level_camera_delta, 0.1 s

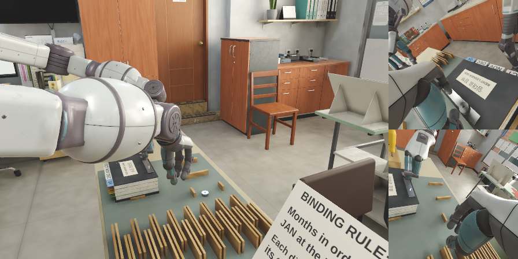R -58 414 734, -3 100 6, 46 -4 89, 14, tips 21 41 153, 33 75 154, 9 75 154. L -185 462 984, 0 100 -6, 2 6 100, 23, tips 24 -28 133, 25 -87 135, 9 -54 92. Base. Camera 1351, -1 34 94, 100 2 0

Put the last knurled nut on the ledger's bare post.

R501501500500500500500i500500500m500500500 L543497475500491500499t499499500i500500500m500500500 B500500500
